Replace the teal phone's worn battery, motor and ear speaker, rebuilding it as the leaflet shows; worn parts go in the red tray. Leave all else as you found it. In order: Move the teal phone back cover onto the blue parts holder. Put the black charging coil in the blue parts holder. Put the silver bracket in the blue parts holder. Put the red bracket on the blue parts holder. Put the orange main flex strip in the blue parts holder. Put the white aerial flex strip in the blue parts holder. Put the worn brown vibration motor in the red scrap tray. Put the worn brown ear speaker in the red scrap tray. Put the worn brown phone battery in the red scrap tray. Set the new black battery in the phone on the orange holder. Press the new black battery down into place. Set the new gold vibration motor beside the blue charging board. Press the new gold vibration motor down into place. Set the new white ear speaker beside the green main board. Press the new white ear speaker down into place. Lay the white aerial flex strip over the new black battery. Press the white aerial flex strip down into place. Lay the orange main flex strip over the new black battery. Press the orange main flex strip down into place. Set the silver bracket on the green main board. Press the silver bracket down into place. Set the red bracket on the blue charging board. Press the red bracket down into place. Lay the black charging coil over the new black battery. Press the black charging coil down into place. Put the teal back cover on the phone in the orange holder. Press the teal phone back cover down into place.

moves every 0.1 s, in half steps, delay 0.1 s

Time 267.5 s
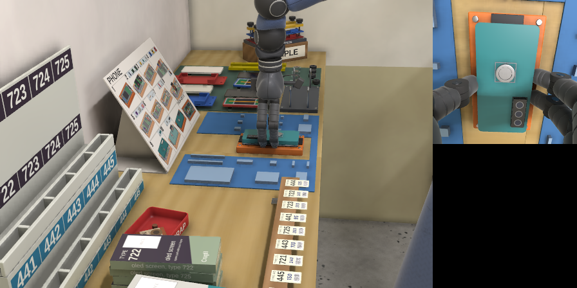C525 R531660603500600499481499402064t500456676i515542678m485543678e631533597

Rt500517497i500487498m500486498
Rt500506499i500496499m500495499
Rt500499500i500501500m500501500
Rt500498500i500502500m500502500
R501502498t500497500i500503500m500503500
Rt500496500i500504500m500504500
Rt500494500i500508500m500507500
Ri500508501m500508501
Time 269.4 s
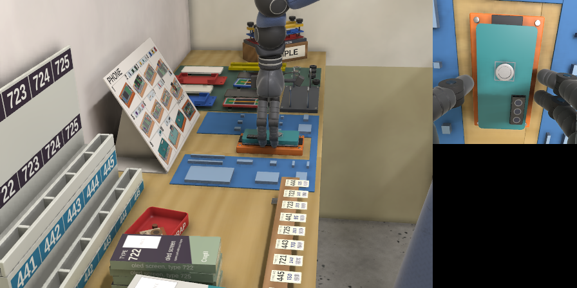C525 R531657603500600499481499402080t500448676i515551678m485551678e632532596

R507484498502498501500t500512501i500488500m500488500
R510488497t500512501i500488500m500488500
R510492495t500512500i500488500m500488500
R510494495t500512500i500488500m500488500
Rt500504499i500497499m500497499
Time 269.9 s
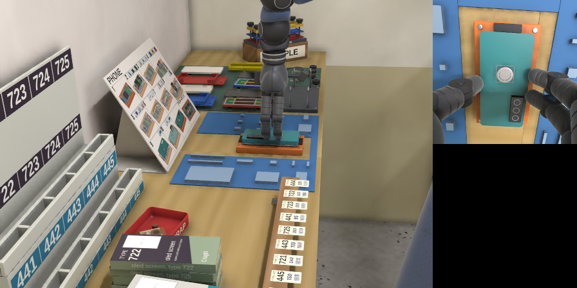C525 R533655603500600500482500402049t500464677i515536678m485536678e635531596

Rt500511497i500492498m500492498
Rt500502500i500498500m500499500
Rt500509498i500493499m500493499
Rt500498501i500499501m500499501
Rt500504500i500497500m500497500
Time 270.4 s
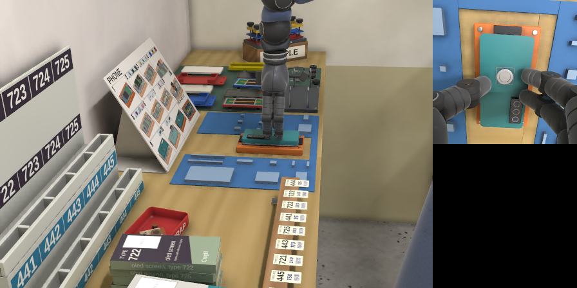C525 R533655603500600500482500402033t500473675i515529677m485529677e635531596

Rt500496502i500501501m500501501
hold
hold
Rt500499500
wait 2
R501500498
R501504498
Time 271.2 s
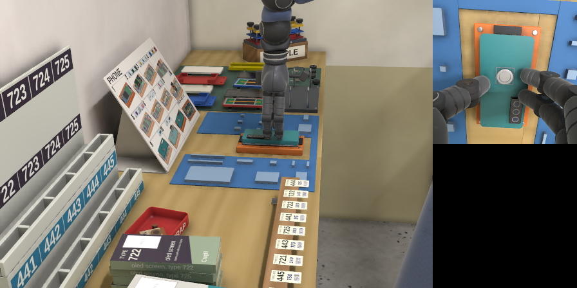C525 R533655603500600500482500402037t500469677i515529678m485529678e635532596

R501506498
R499508497
R499512497e497504501
R501516498
R501520498
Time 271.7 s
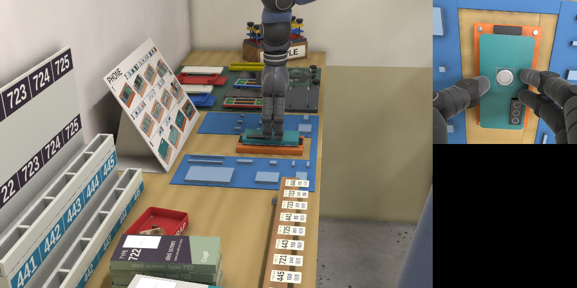C525 R533655603499600500482500402037t500469676i515529678m485529678e635531596

R501524498500500500500
hold
Ri500501501
hold
hold
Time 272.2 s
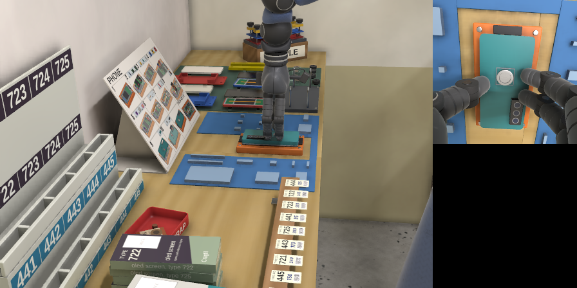C525 R533656603499600500482500402038t500469676i515529677m485530677e634532596

R501512498
R501502498t500503500i500498500m500498500
R501490498t500505499i500497500m500497500
R500478496t500504499
R500470494t500498500i500501500m500501500
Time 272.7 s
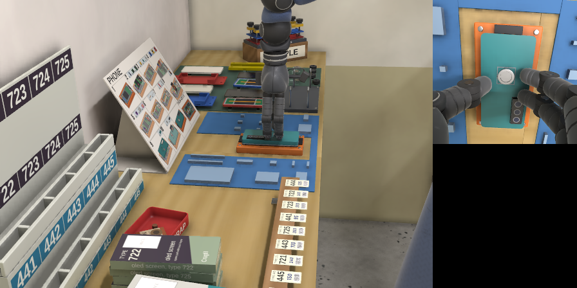C525 R533654603500600500482500402031t500473676i515527678m485527678e635531596

R502470494t500490501i500509500m500508500
R501482496t500486501i500513500m500513500
Rt500488500
R498498499t500493500
hold
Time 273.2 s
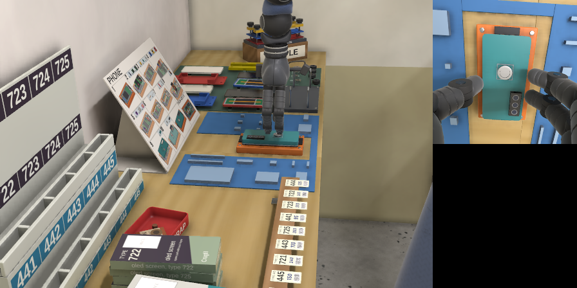C525 R533651603499600500482500402058t500459676i515540678m485540678e636529595

R501494496t500496500i500504500m500504500
R509482493t500488500i500512500m500512500
R517466489t500481500i500520500m500520500e519486494
R529444485t500484500e534474489
R539426480i500510500m500510500
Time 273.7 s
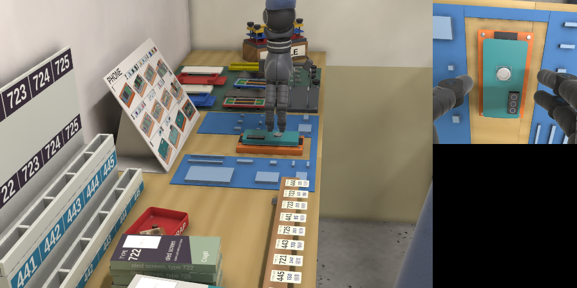C525 R537644601499600500482500402093t500441677i515557678m485557678e641526594

R545412476
R548408475
R544416478e547470481
R540424479e540468479
R528442483e527464478
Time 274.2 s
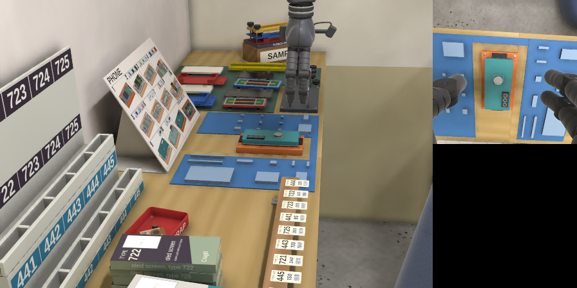C525 R549621596499600500482500402099t500438676i515560678m485560678e656517588

R518462487e512462479
R508480495e503476486
hold
R501498498
hold
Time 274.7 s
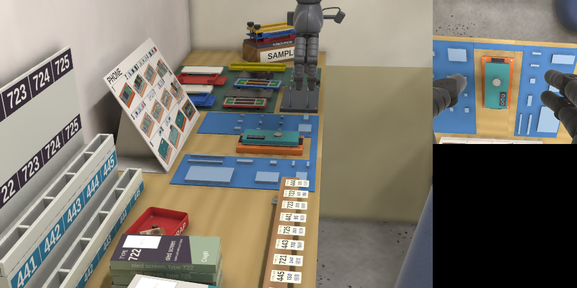C525 R552617594499600500482500402099t500438676i515560678m485560678e658511585

R500496496
hold
hold
R500496496
hold
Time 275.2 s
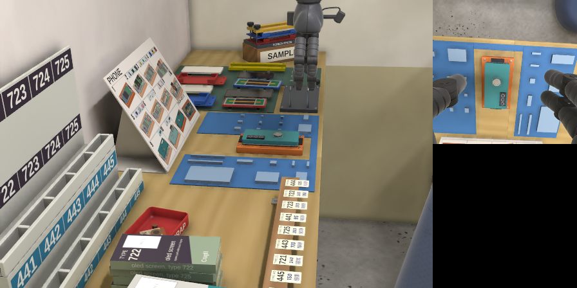C525 R552616594500600500482500402099t500438676i515560678m485560678e658511585

hold
hold
hold
hold
hold
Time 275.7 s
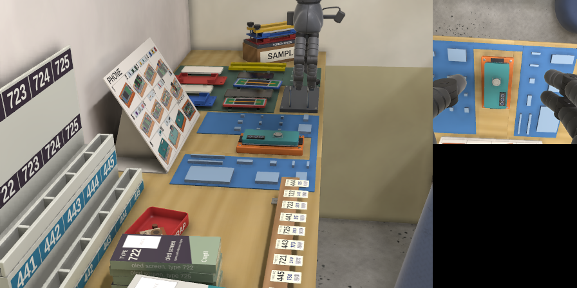C525 R552616594500600500482500402099t500438676i515560678m485560678e658511585

done
